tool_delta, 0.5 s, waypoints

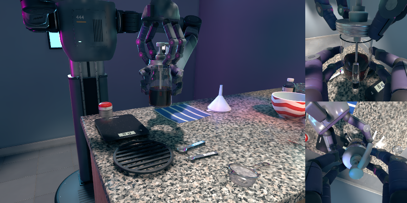R 24 67 680, 0 100 0, 79 0 -61, 57, tips 23 -37 175, 22 38 175, -22 35 175, -22 -35 175. L 27 155 683, -9 26 -96, -100 0 9, 68, tips 22 43 176, 22 -44 176, -22 -44 176, -22 44 175. Camera 352, 0 29 96, 100 0 0

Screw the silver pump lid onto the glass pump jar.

R502499508500500515486t499528491i503457483m503462486r503537486 L501500498500500500485t500468491i500546485m500546485r500456486
